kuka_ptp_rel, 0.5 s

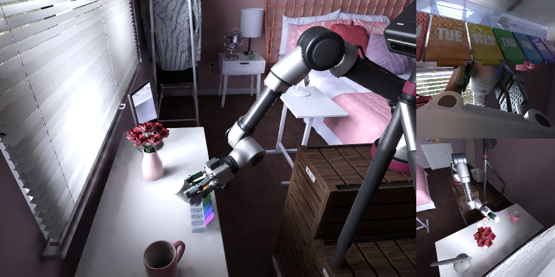R joints -84 57 95 141 50 -145, 173 689 85, -39 87 -28, -91 -32 27, 51. Camera -438 691 667, 84 -9 -53, -10 -100 1

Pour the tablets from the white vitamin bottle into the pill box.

PTP_REL {A1 1.29, A2 2.96, A3 1.12, A4 1.46, A5 12.41, A6 -12.25}
GRIP(41.3)
